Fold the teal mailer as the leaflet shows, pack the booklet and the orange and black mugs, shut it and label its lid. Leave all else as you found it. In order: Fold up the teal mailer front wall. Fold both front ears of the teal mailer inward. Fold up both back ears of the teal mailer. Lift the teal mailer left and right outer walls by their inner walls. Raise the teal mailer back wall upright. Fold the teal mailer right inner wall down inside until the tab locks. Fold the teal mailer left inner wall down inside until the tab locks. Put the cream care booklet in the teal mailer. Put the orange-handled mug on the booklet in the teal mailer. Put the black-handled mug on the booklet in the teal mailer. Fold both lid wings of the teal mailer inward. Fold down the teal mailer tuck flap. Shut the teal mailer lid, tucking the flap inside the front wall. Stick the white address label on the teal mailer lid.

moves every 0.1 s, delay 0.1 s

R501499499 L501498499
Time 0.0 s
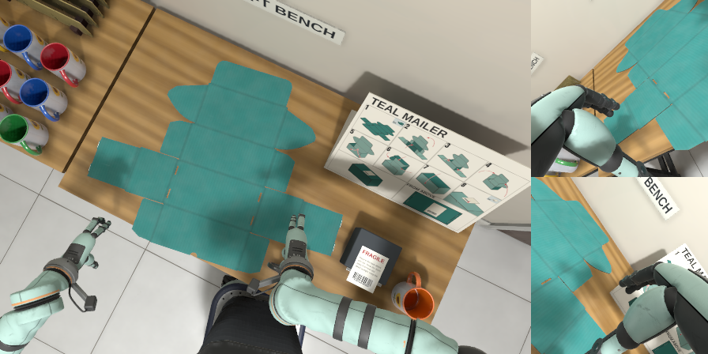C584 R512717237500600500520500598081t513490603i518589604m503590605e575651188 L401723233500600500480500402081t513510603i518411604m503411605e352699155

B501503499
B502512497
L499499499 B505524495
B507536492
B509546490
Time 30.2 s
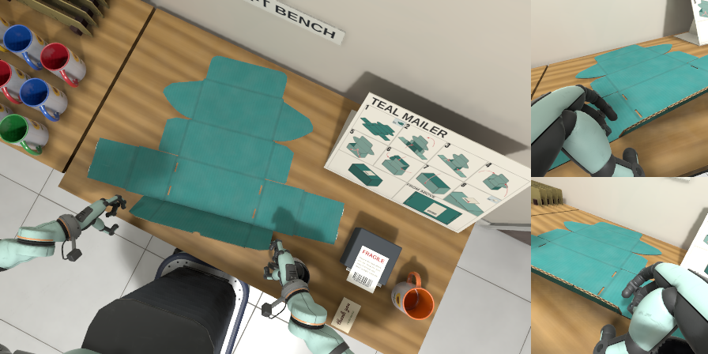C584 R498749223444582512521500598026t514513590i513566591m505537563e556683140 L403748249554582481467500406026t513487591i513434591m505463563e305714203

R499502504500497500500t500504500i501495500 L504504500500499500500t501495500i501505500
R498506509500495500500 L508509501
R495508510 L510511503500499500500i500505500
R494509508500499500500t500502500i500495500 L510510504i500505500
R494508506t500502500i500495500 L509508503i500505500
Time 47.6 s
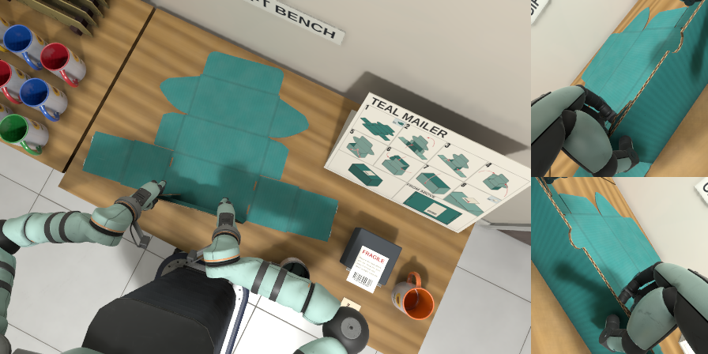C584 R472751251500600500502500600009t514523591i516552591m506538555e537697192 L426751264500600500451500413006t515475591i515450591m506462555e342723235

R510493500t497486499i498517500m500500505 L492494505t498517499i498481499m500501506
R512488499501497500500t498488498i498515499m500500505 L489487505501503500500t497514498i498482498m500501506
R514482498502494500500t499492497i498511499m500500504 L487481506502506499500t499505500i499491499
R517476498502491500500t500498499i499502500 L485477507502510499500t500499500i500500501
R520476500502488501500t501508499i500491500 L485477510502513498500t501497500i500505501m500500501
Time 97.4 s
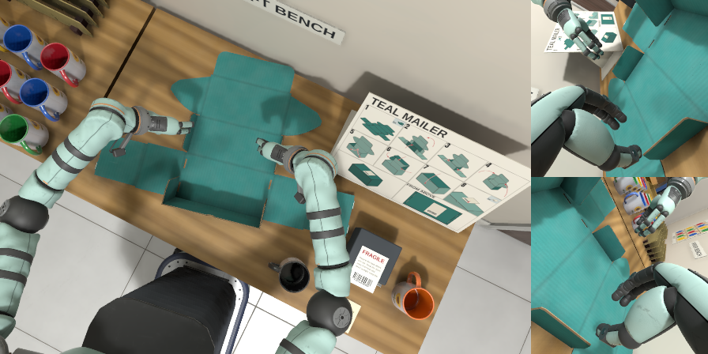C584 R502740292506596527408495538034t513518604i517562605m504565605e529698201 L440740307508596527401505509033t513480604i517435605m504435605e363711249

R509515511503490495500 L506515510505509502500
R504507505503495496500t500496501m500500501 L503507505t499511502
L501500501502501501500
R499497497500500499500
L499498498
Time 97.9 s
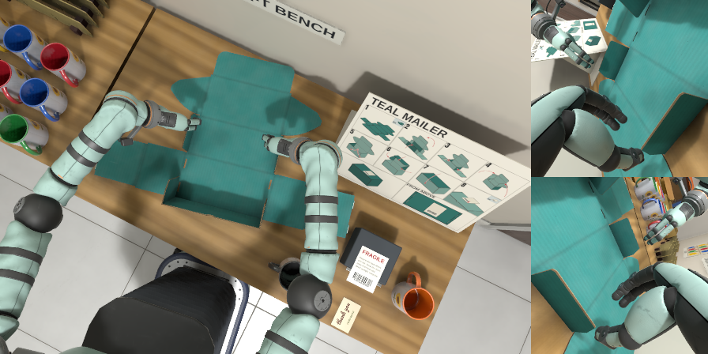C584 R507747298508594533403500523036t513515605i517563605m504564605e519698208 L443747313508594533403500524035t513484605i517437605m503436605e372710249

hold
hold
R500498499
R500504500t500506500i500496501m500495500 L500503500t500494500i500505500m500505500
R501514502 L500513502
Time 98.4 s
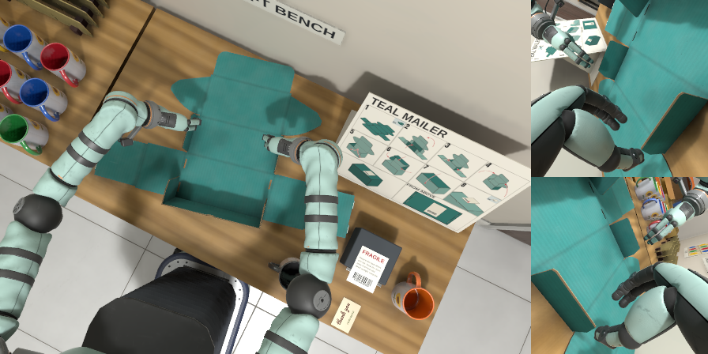C584 R507748298508594533403500523036t513515605i517563605m504563605e519698208 L443748313508594534403500523036t513484605i517437605m503436605e371710249

R502521504501500500500t500506500i500496500m500495500 L500522504t500494500i500505500
R500519501t500505500i500494500m500494500e459487522 L500525504t500495500i500505500m500505500
R498509497t500505500i500494500m500495500e473489514 L499519502500500500500t500495500i500505500m500505500
R497501495t500505500i500495500m500494500 L499507499i500505500
Rt500505500i500494500m500494500 L500499498t500496500i500505500m500505500
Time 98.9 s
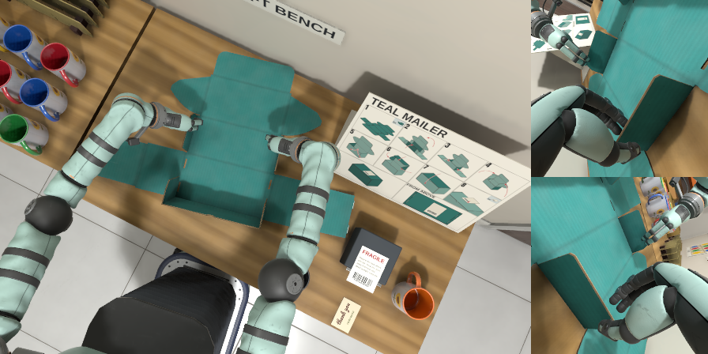C584 R507756300507594534403499523019t513523605i517555606m504555606e505694216 L443759315508594533403500523019t513476605i517445605m504444605e377711248

Rt500505500i500494500m500494500 Lt500495500i500505500m500505500
Rt500505500i500494500m500494500 Lt500495500i500505500m500505500
Rt500505500i500493500m500494500 Lt500495500i500505500m500505500
Rt500505500i500493500m500494500 Lt500495500i500506500m500505500
R499497496t500506500i500494500m500494500 Lt500495500i500506500m500505500
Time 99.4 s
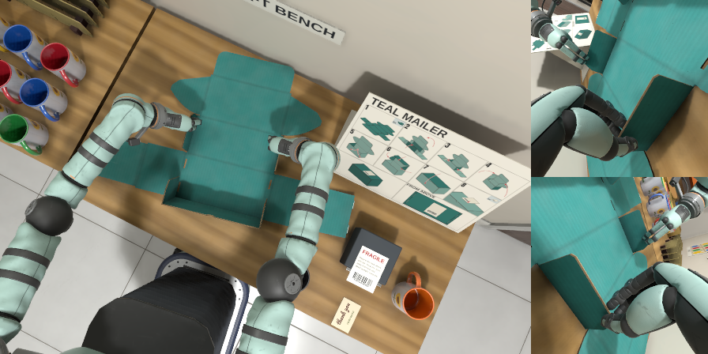C584 R507757300508594533403500523004t513530605i517547606m504546606e504693216 L443759315508594533403500523006t513470605i517452606m504451605e377711248

Rt500506499i500495499 L499497498t500495500i500506500m500505500
Rt500507498i500494498m500498499 Lt500499500i500502500m500505500
Rt501516493i499489495m500496496 Lt501490496i500507497m500502498
Rt502523489i498483492m500493495 Lt502480491i499512494m500504497
Rt503524488 Lt503474487i499516492m500506496
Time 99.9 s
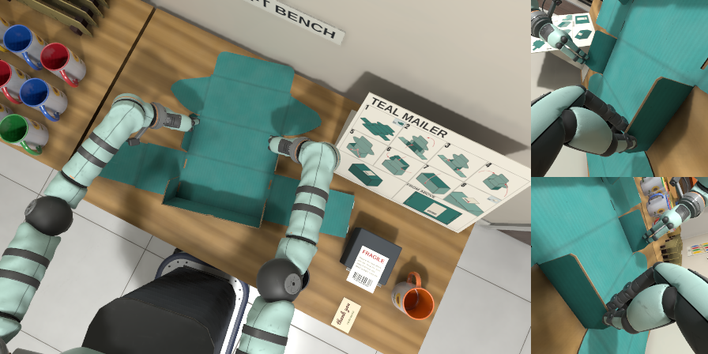C584 R507756300508594534403500523000t513533605i518544606m504543605e504693216 L443759315508594533403500523000t513468605i518456606m503456606e377711248

Ri498482492m501493497
Lt503477489i499517492m501507496
Rm501494497 L500499498t503477489
R498501495 L500504499
L500509499
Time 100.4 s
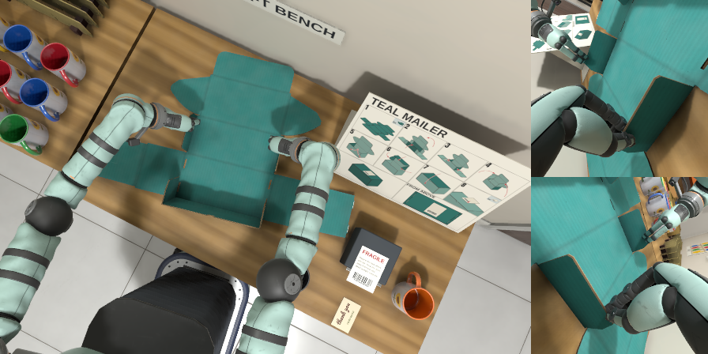C584 R507756300508594534403500523000t512537603i518542605m504541604e504693217 L443759315508594533403500523000t513466604i517456605m504455605e377711248

L499508499
hold
R499502498
hold
L498508500
R499503498 L498512502
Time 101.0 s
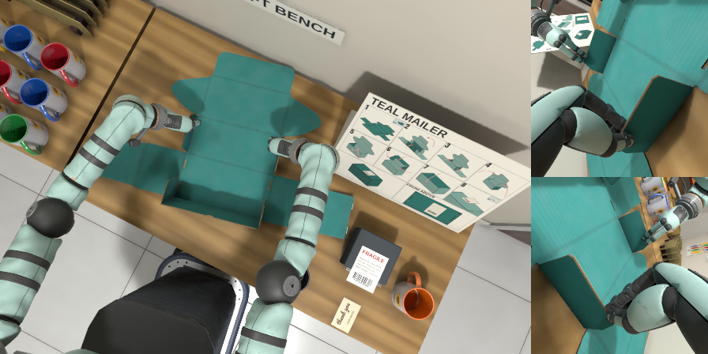C584 R507756299508594534403500524000t512537603i518542605m503540604e503693217 L443759315508594534403500523000t512466604i517456605m504456604e378711248

L498515502499500501500
L498512501
hold
hold
R499504497 L498508501499500501500
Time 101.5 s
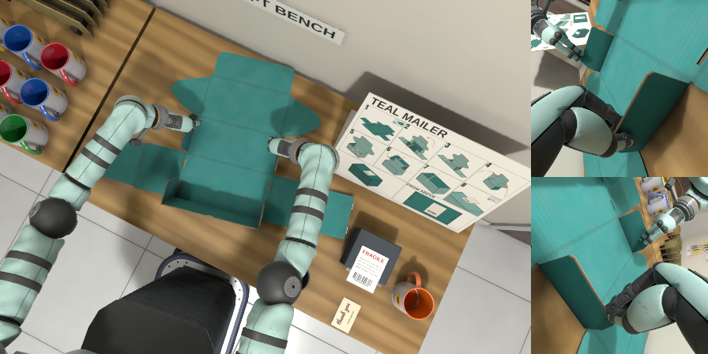C584 R507756299508594534403500524000t511537603i518542605m503540604e504694216 L443762315508594533403500524000t512466604i517456605m504456604e380710248

L498509501
hold
hold
hold
R499502498t504518492i498486493m501496497e517513491 L498506500
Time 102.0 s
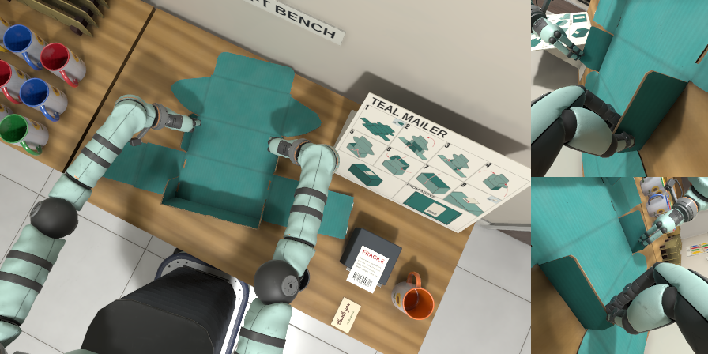C584 R507756299508594534403500524000t511537603i518542605m503540604e503693217 L443762316508594533403500524000t512466604i517456605m504456603e381710248

R498501496t503504498i500498499m500505500e530519484 L498505500
R498500493499499500500t501489501i500512500m500515501e526515484
R498499492t501483501i499516500m500513501e519511488 L499505499
R497499492t501480501i499517499m500514501
R496500489t501483501i500510500
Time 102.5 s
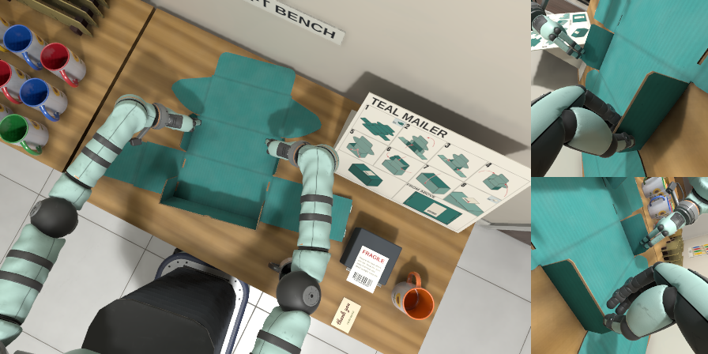C584 R506756297508594533403501523013t512527604i518552605m504553605e514699210 L443762316508594533403500524000t512466604i517456605m504456603e380710248

R495503484499500500500t501489500
R494508480t500499500
R495513482t500503500i500499500
R497516488t500505500
R498511495499501501500
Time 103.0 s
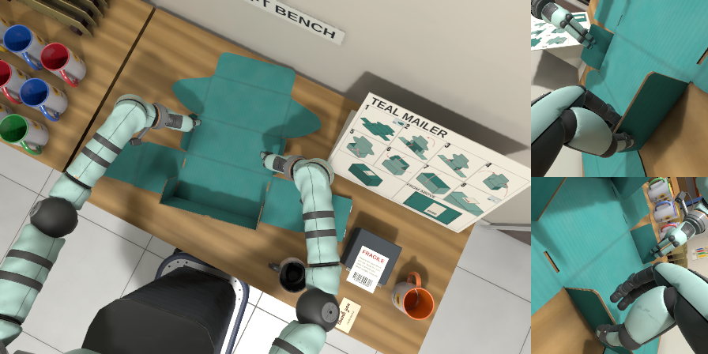C584 R504761288509594533403501523029t513517604i518559605m504559605e524706201 L443762316508594533403500524000t512466604i517456605m504456604e380710248

hold
R499499500500500500500
hold
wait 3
R499500500
hold
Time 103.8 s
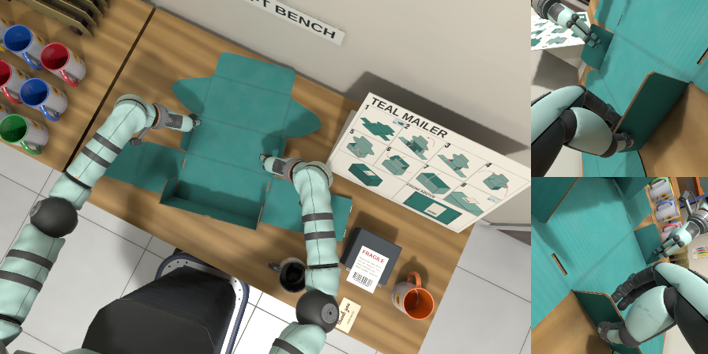C584 R504763288508594532403500524026t513520604i518558605m504559605e524708200 L443762316508594533403500524000t512466604i517456605m504456604e380710248

R499499500
hold
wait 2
R500498501t500504500i500495500m500495500
R500496502501500500500
R500497502i500495500m500495500
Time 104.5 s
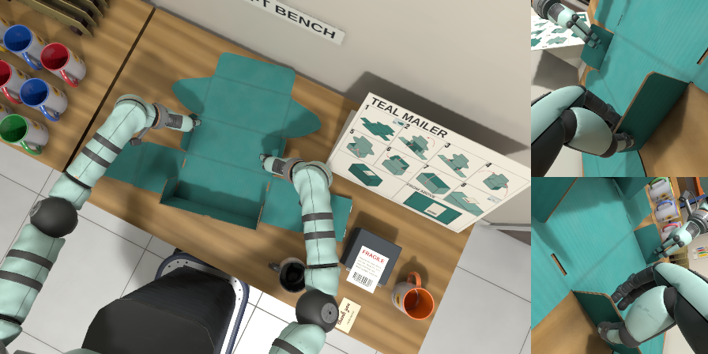C584 R504763288508594532403500524025t513520604i518558605m504558605e524707200 L443762316508594533403500524000t512466604i517456605m504456604e380710248

Rt500503500i500495500m500495500
R499500500t500503500i500495500m500495500
R499501500i500495500m500495500
Rt500504500i500495500m500495500
R500500499i500495500m500495500
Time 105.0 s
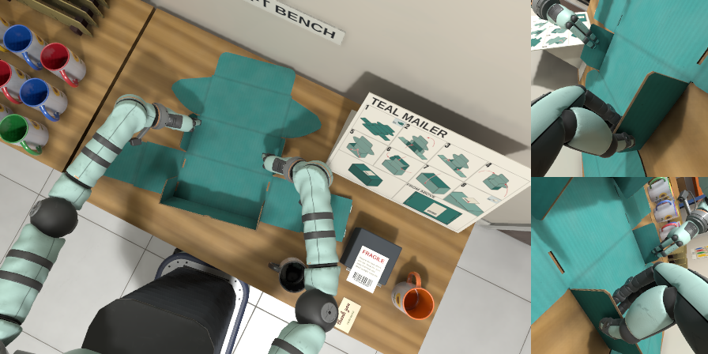C584 R504762288508594533403500524012t513525604i518550605m504550605e524707200 L443762316508594533403500524000t512466604i517456605m504456604e380710248

R500500499t499504500i500494500m500495500
Rt499504500i500495500m500495500
Rt500504500
R499499500t500505500m500497500
Rt501508497i499493497m500498498
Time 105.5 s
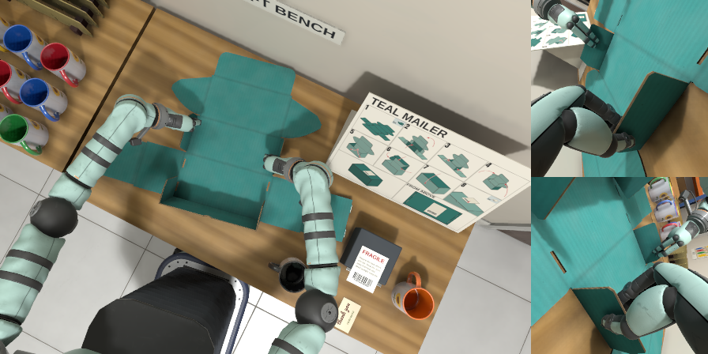C584 R504763288508594533403500524002t513529605i518544606m504543606e524708200 L443762316508594533403500524000t512466604i517456605m504456604e380710248

Rt502516494i498487495m500495497
Rt503523489i498483492m500493495
hold
Ri500483492m501492496
hold
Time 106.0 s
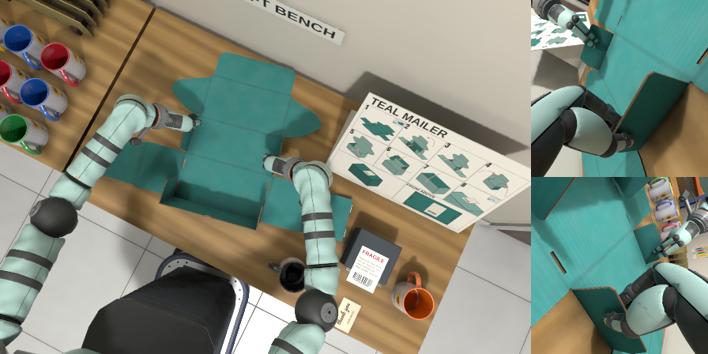C584 R504763288508594533403500524000t513532604i517542605m503542604e524708200 L443762316508594533403500524000t512466604i517456605m504456604e380710248

Rt502522490
hold
hold
R497499499 L497503499
R493499498 L495502499
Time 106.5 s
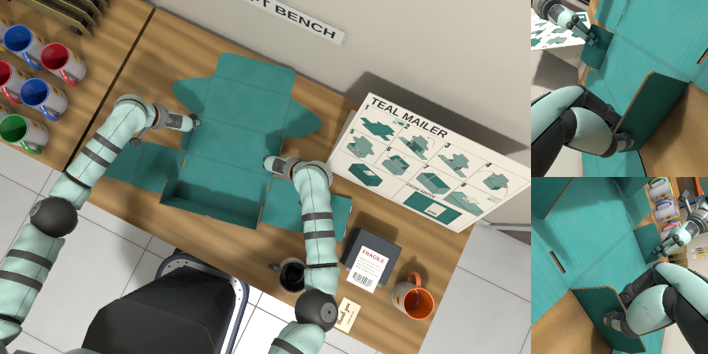C584 R504763288508594533403500524000t513532604i518542605m506542605e524708200 L443762316508594533403500524000t512466604i517456605m504456604e380710248

R489499497500501500500 L491501498
R486499495 L486501497
R485499494500501500500 L483501496500501501500
R485499495 L483501496
R485499495500501500500 L483501497500501500500
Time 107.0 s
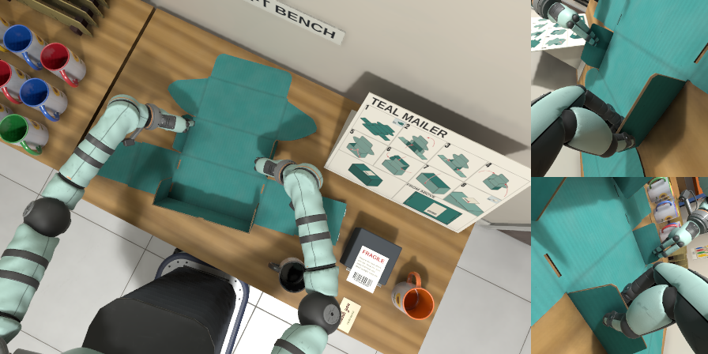C584 R498763287509594533403500525000t513532604i518541605m506542605e525709198 L438762315508594533403499525000t512466604i517456605m504456604e375713248

R485499495 L483501497499501500500
R488499496 L485501498
R491499497500501500500 L489501498500501501500
R494499497 L493501498
hold
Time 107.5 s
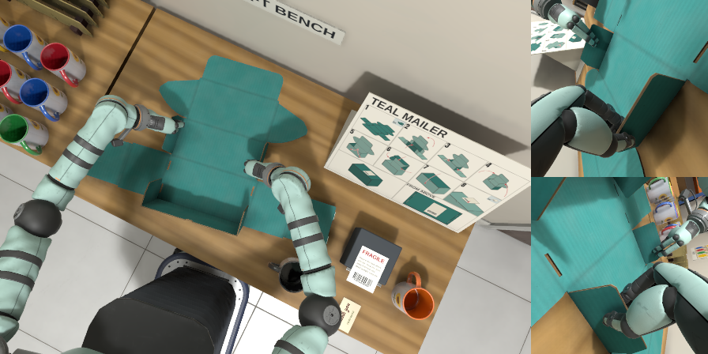C584 R491763285510594533404500527000t513532604i518541605m506542605e526710197 L431762314509594532404500526000t512466604i517456605m504456604e369715247

hold
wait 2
Rt501512496i499492497m499495498 L498500499t501487495i500508497m500503499
R500498499t500501500i500501500m500499500 Lt500501500i500501500m500501500
R500497499t500499500m500501500 L498499499i500499500m500499500
R499495499t500499500i500501501m501502500 L499497499500500500500t500501500i499498500m500498500
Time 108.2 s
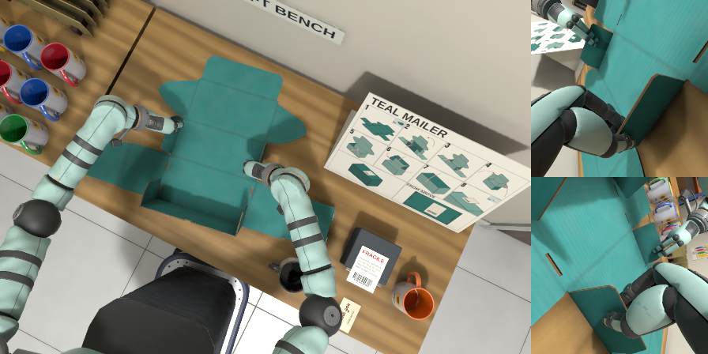C584 R491763285509594533404500527000t513531604i517542605m506542605e526710197 L431762314508594532404500526000t512467605i517455606m504456604e368715247

R499486498t500499499i500503500m501503499 L499488498t500501500i500498500m500497500
R500476496t500499500i500505501m501503500 L497477496t500502500i500497500m500496500
R507470494498503502500t500492500i500514500m500510500 L491471493498498500500t500508499i500491499m500491500
R515470493496507504500t500486500i500518500m499515501 L484470491496495499500t500513499i500486499m500485501
R524478493495510505500t500485500i500516500m499513500 L476478490494492498500t500514500i500485500m500485502
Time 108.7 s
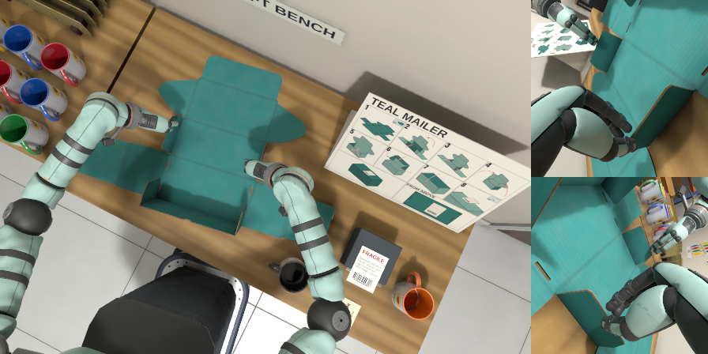C584 R493752283509595531405499530012t513525604i517549606m507549605e530706195 L428753313508595531403500524011t512473605i517449605m504449604e363714247

R528487494494512505500t500491500i500511500m498511500e512489494 L471487491493490498500m500490501
R526492495495511504500t500497500e509491495 L473492492493491498500
R520494497496508504500m498504500 L479495493494494499500t501502500i501498500
R511496498498504502500 L488496496496497500500
hold
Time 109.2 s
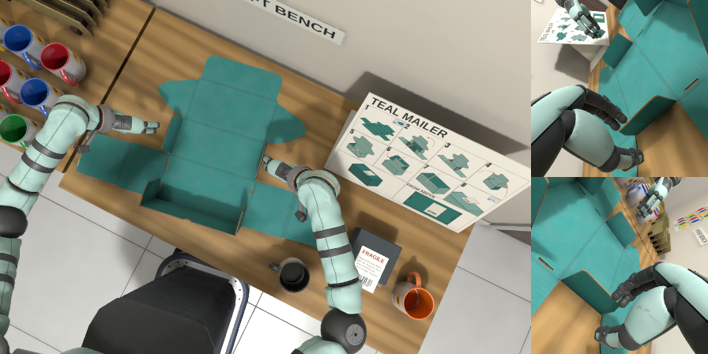C584 R506747281506598521412495547036t513515604i518563606m504563605e537700191 L415747308506598521401505509035t512484605i518436606m504437605e349714244

R500499499500501500500
hold
hold
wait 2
R500498498
R500498497
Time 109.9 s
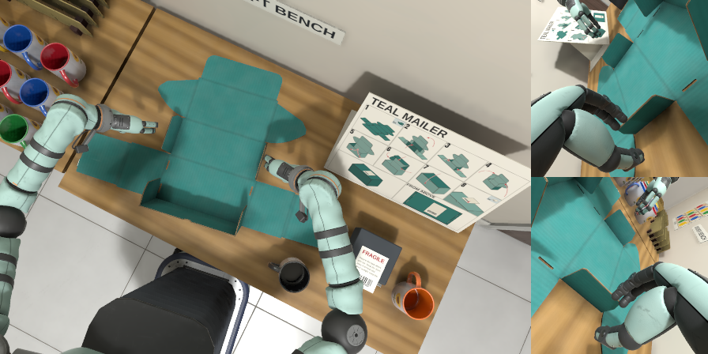C584 R506747281506598520413495548036t513515604i518564606m504564605e537700191 L415747308506598520401505509036t513484605i518436605m504437605e349713244

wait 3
Lt500501500i500499500
Lt500507501i499493501m500507497
Lt500515501i497484501m500519483
Lt500522499i496480499m501525467
Lt500520498i496482497m501519462
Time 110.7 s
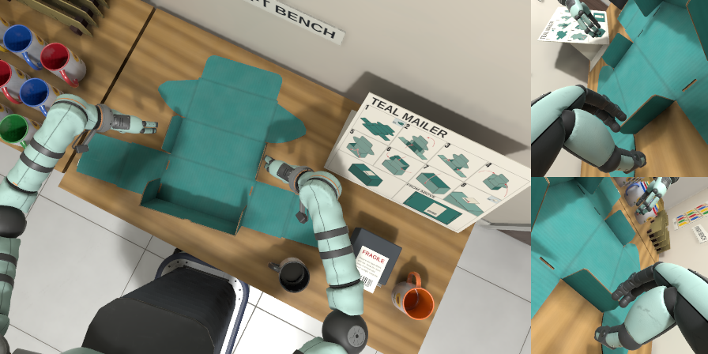C584 R506747281506598520413495548036t513515604i518564606m504564605e537700191 L415747308506598520401504509041t513490605i517429607m504444601e349713244

Li497489497m501509476
hold
Lm500501496
Lt500501500m500500497
hold
hold
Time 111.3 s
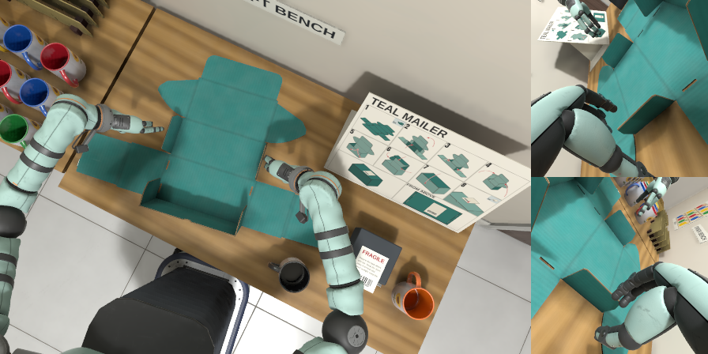C584 R506747281506598520413495548036t513515604i518564606m504564605e537700191 L415747308506598520401504509061t513510603i513411604m505464563e349713244

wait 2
Ri500501500
Rt500495501i499507501m500494497
Rt500486501i498516500m500479483
Rt500479500i496521499m501475469
Rt500479498i496519497m502481464
Rm501493476
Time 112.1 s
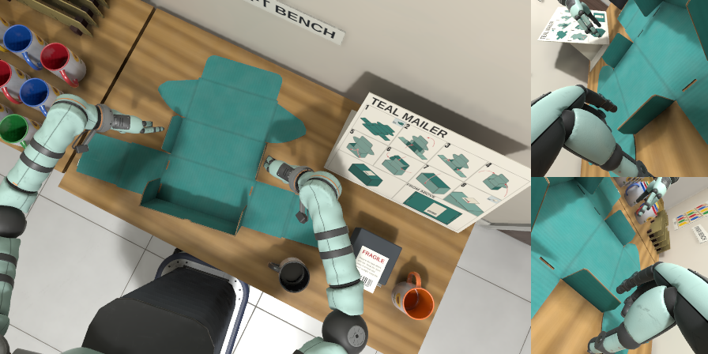C584 R506747281506598520413495548050t512499606i515582606m504541583e537700191 L415747308506598520401504509061t513511603i513411604m505463563e349713244

Rm501498486
Rm500499494
hold
hold
hold
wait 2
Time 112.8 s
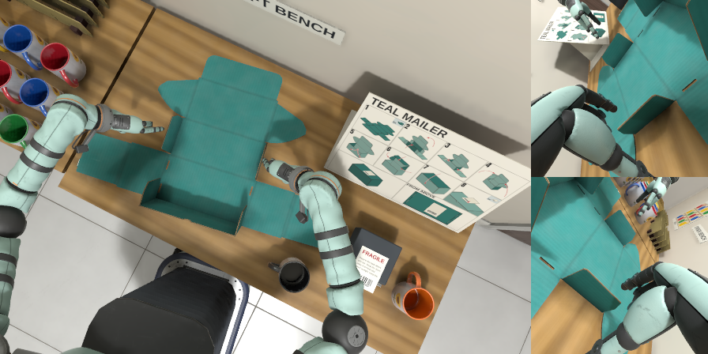C584 R506747281506598520413495548060t512489603i513588604m505537563e537700191 L415747308506598520401504509061t513511603i513411604m505463563e349713244

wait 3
R507499494499502501500t501504501i500496501 L491499498499497499500t500495501i500508500
R515500488498504503500t501508501i500491498 L481501498497495498500t500491500i500515493
R521501483498507504500t501511497i500488492 L473502498496493497500t500488495i500517488
R526503480498508505500t500513491i500490490 L467502498495492497500t500489494i500512488
R528503479497508506500t499512487i500491487 L465502498495491497500i500503494
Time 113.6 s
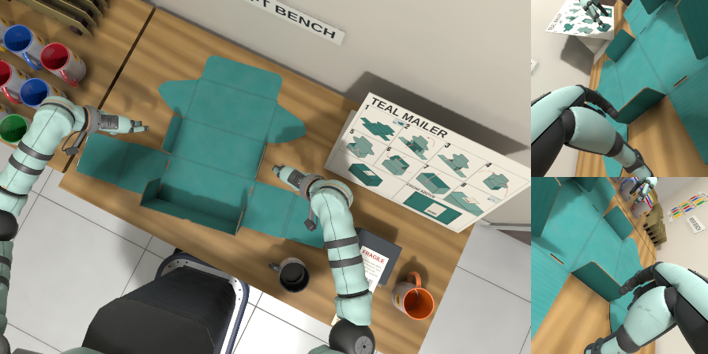C584 R513748275503598518417493555044t513499603i513575601m505537563e541700186 L406749308508598516400508500042t512501602i513429596m505463563e343714242

R529503480497509506500i500497494 L465503498495491497500t500499493i500501498
R528503480497509505500i500497496 L465504498494491497500
R528504480497509505500t500502500i500499500m500500499 L466503499494491498500t499501487i500501499
R527505480497508505500t501507500i501493498m500500498 L467504499495492498500t500499493
R526507481498507504500t500501500i500499500m500500499 L469506498496493498500t500497495
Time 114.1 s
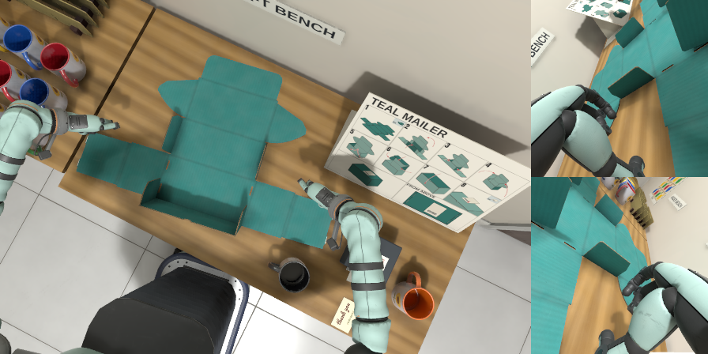C584 R529751264495599512428488569031t513509592i513569592m505537562e547701174 L387751307511599507402512482034t513493595i513431592m505463563e332715236

R523509484498506503500t500505499i500496499m500500499 L472510499497493498500t500498500i500502500m500500499
R520512486498505502500t500498499i499503500m500500501 L476513499498494499500t500495500i501505499m500500498
R516516489499504501500t500498499e500505495 L481516500499496500500t500499500i500501500m500500499
R513518491500503501500e499506497 L485517500500498500500t500499498i500498500
R510515494500502500500 L488515500500499500500m500500501
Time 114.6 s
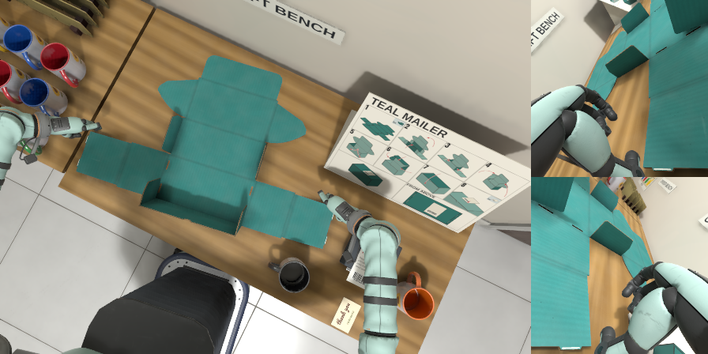C584 R540758257491599510436486576029t513511591i513568592m505537562e549703167 L374759307513599504405514472028t513489592i513434591m505463561e327716231

R507511495 L491511500500499500500
R504505497 L495505499
hold
L500499499
hold
R499499499
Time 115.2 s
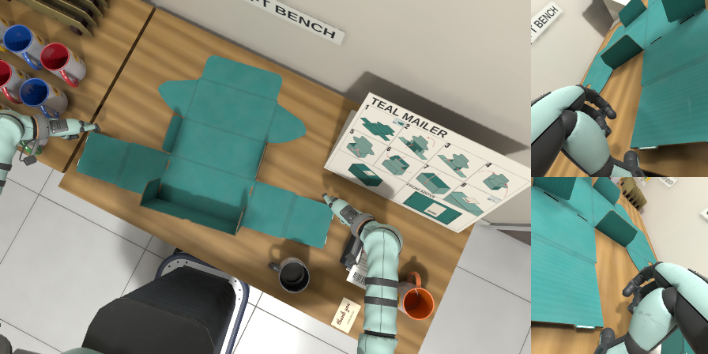C584 R543763255491599510437487576030t513510591i513568592m505537562e548705166 L371763307513599504405514471030t513490591i513431591m505463562e327718230

L500498499
R500502499 L500501499
R500508499 L499508500
R500514499501501500500 L499515500
R499520499 L500519500
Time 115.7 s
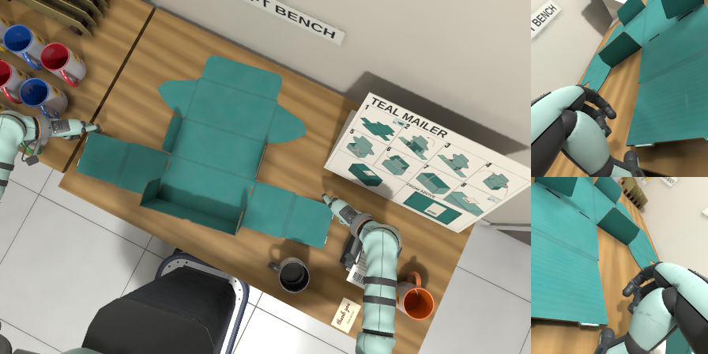C584 R543766256491599510437486577030t513510591i513568592m505537562e548706166 L371766308514599504405514471030t513490591i513431591m505463562e328719231

R498519499 L502517500
R495512500 L504511499
R493506501 L506505497
R491502502 L508501496500500501500
R491498502 L508498496
